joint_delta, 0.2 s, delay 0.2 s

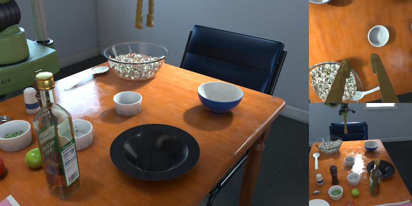R joints -22 12 116 -6 91 20, 620 209 272, 0 -10 -99, 4 -99 10, 40. Torso joints 174. Camera 1268 -532 523, -55 68 -49, 77 63 0

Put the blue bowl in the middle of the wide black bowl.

R460618518443521514500
